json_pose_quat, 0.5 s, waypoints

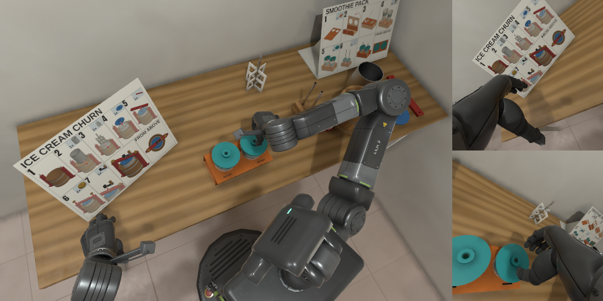R 393 -233 193, 0 -1 -100, 82 -58 0, 44, tips 15 17 125, 21 76 126, 4 77 125, -13 77 122, -27 78 109. L 379 283 195, 0 0 -100, -99 17 0, 96, tips 15 12 123, 21 -104 125, 4 -106 125, -13 -107 121, -28 -104 102. Base. Camera 170 149 949, 29 -32 -90, -62 -78 8
{"right": {"position": [0.393, -0.233, 0.193], "rotation": [0.001, 0.888, 0.461, -0.003], "gripper": 0.044, "thumb": [0.015, 0.017, 0.125], "index": [0.021, 0.076, 0.126], "middle": [0.004, 0.077, 0.125], "ring": [-0.013, 0.077, 0.122], "little": [-0.027, 0.078, 0.109]}, "left": {"position": [0.379, 0.283, 0.195], "rotation": [0.001, -0.645, 0.764, -0.001], "gripper": 0.096, "thumb": [0.015, 0.012, 0.123], "index": [0.021, -0.104, 0.125], "middle": [0.004, -0.106, 0.125], "ring": [-0.013, -0.107, 0.121], "little": [-0.028, -0.104, 0.102]}, "base": [0.000, 0.000, 0.000]}

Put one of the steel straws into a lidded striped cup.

{"right": {"position": [0.399, -0.290, 0.249], "rotation": [0.002, 0.908, 0.419, -0.004], "gripper": 0.030, "thumb": [0.015, 0.025, 0.124], "index": [0.021, 0.068, 0.125], "middle": [0.004, 0.072, 0.124], "ring": [-0.013, 0.068, 0.122], "little": [-0.028, 0.072, 0.109]}, "left": {"rotation": [0.002, -0.643, 0.766, -0.003], "index": [0.021, -0.106, 0.125]}, "base": [0.000, 0.001, 0.000]}
